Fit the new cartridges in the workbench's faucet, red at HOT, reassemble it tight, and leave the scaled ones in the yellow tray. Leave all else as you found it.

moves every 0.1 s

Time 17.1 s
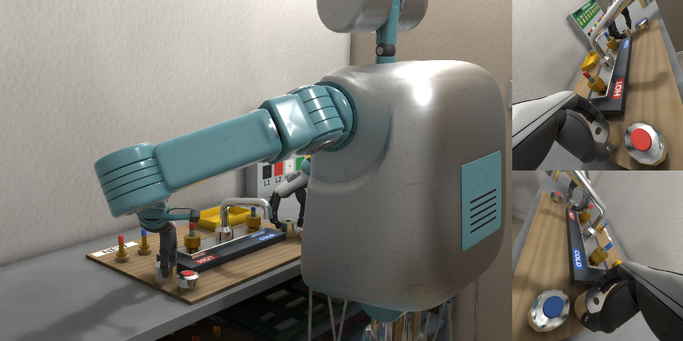C513 R522623637500600500400500494041t515518624i524575626m507575625e615593640 L453624563500600500503500400041t515481624i524426625m507425625e455553470

Rt500507499i500496499m500497499 Lt501493499i500503499m500503499
R500501500t500499500i500501500m500501500 L500501500t499500500i501500500m500499500
Lt499501500i500499500
Rt500499500i500502500m500502500 Lt500501500i500498500m500499500
Rt500498500i500502500m500502500 Lt500502500i499498500m500498500
Rt500497500i500503500m500503500 Lt500503500i500497500m500497500
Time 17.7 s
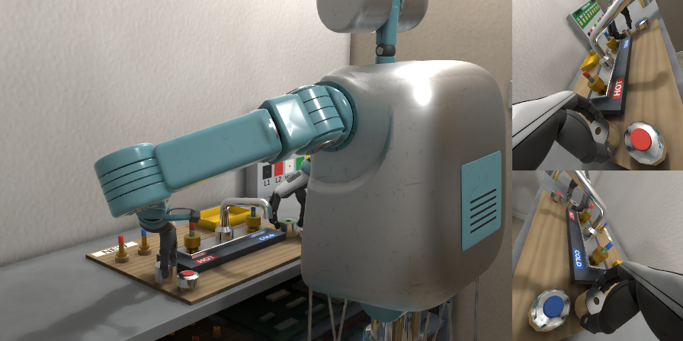C513 R522624637500600500400500494046t515516624i524577626m507577625e615593640 L453624563500600500503500400046t515484624i524424625m507423625e455553470

Rt500494500i500506500m500505500 Lt500506500i500494500m500494500
hold
Rt500497500m500503500 Lt500503500
hold
R500499500 L500499500
R500498500i499500500 L500498500
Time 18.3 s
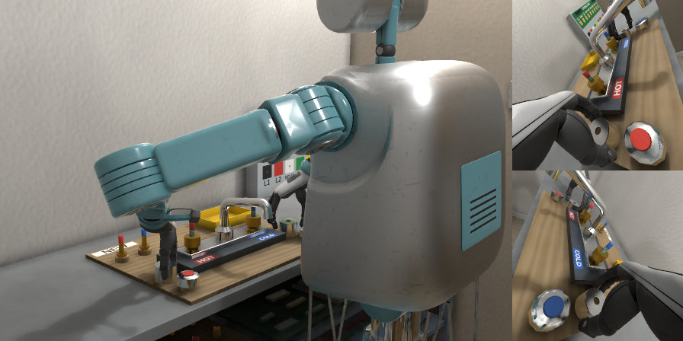C513 R522624637500600500400500494057t515510624i524583626m507583625e615593640 L453624563500600500503500400057t515489624i524418625m507417625e455553470

R500491500500505500500 L500491500500505500500
R500483500500513500500t500501500 L500483500500513500500t500498500i499501500
R498473500500519500500t500506500i500495500m500495500 L500473501500518500500t500494500i500505500m500505500
R497464499500520500500 L501464503500520500500i500505500
R491459494500520500500i500495500m500495500 L504458510500520500500i500504500m500505500
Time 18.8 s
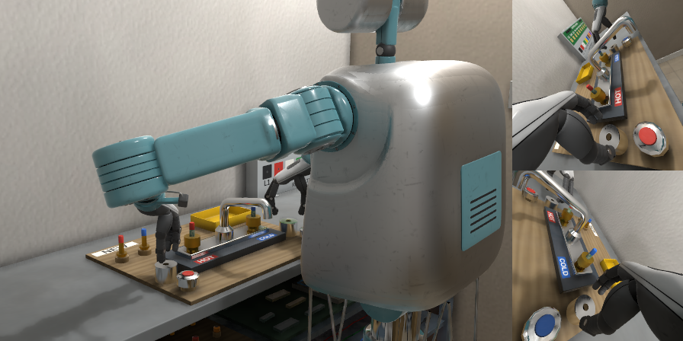C513 R522613637500600500401500517050t515515624i524579626m507579625e611594640 L453613563500600500480500402049t515485624i524422625m507421625e454549471

R482459489500520500500t500503500i500499500m500499500 L509458520500520500500t500497500i500501500m500501500
R471469482500520500500t501508499i500496499m500497499 L514468531500520500500t501492500i499503500m500503500
R462482477500520500500t500501500i500498500m500499500 L518483539500520500500t500498500i500501500m500501500
R463493477500520500500i501500500 L519494539500520500500t500502500e488505548
R469499480500520500500m500501501 L516499534500520500500i500499500
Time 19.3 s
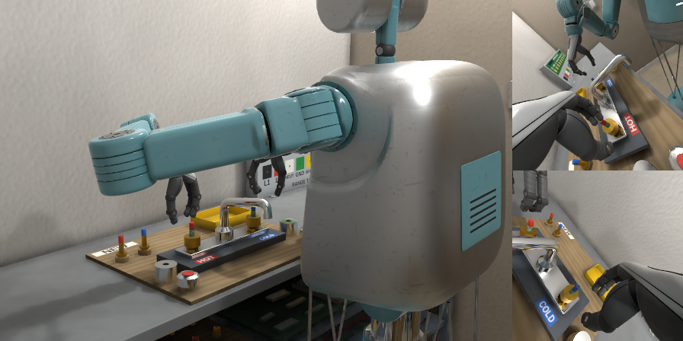C513 R506599628500600500414500552043t515519624i524576625m507576625e581596635 L461599579500600500446500416042t515481624i524424625m507424625e448549489

R478502486500519500500i500501500e469494491 L512502524500520500500t500502500
R486503491500519500500e478487504 L508503515500520500500
R491501493500518501500e483467530 L504503507500520500500
R497501497500517501500e485448547 L501501503500521500500
R501502502500517499500e486444543 L500501500500521500500
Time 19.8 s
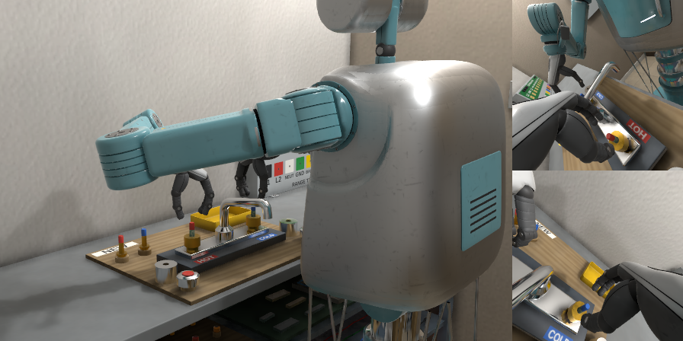C513 R499600623499600501436499577045t515517624i524577625m507577625e569583643 L464600586500600500419500442045t515483624i524424625m507423625e447552505

R502501502499518499500e483446529 L500500500500526500500
R501500500499522500500e477444519 L500500500500539500500
R501500501499523500500e477449511 L500500500500551500500
R500501502499514500500e486467504 L500501501500556500500
R500501501 L500500501500557500500
